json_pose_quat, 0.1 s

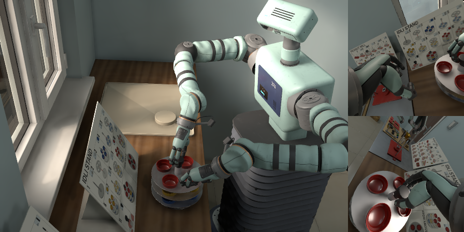R 502 145 171, 0 -2 -100, 72 70 -1, 41, tips 13 12 105, 18 66 106, 3 66 105. L 515 328 232, 1 -35 -94, -100 1 -2, 26, tips 13 -13 91, 13 -66 92, 6 -37 63. Base. Camera 842 1094 1070, -25 -77 -58, -96 28 5
{"right": {"position": [0.502, 0.145, 0.171], "rotation": [0.004, 0.388, 0.922, -0.008], "gripper": 0.041, "thumb": [0.013, 0.012, 0.105], "index": [0.018, 0.066, 0.106], "middle": [0.003, 0.066, 0.105]}, "left": {"position": [0.515, 0.328, 0.232], "rotation": [0.119, 0.693, -0.699, 0.131], "gripper": 0.026, "thumb": [0.013, -0.013, 0.091], "index": [0.013, -0.066, 0.092], "middle": [0.006, -0.037, 0.063]}, "base": [0.000, 0.000, 0.000]}

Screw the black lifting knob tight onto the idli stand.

{"right": {"position": [0.503, 0.145, 0.171], "rotation": [0.002, 0.149, 0.989, -0.005], "gripper": 0.042, "middle": [0.003, 0.067, 0.105]}, "left": {"position": [0.515, 0.329, 0.232]}}
